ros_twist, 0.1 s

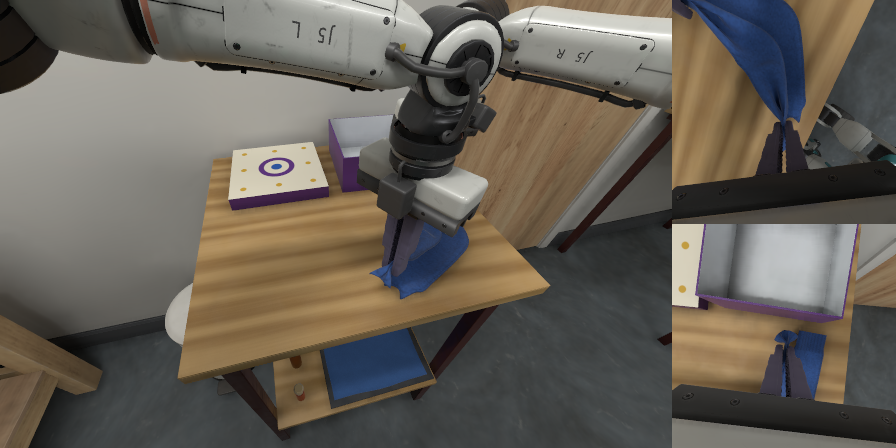R 593 -154 62, 21 4 -98, 18 -98 0, 6. L 391 -86 58, -1 0 -100, -73 -69 0, 6. Base. Head 0 44. Camera 152 0 367, 72 0 -69, 0 -100 0

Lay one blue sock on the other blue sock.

right_twist: {linear: {x: 0.027, y: -0.145, z: -0.047}, angular: {x: -0.04, y: -0.01, z: -0.14}}
right_gripper: {position: 0.005}
left_twist: {linear: {x: 0.035, y: -0.121, z: -0.043}, angular: {x: 0.03, y: -0.01, z: -0.13}}
left_gripper: {position: 0.006}
cmd_vel: {linear: {x: 0.000, y: 0.000}, angular: {z: 0.00}}
head: {pan: 0.00, tilt: 0.00}
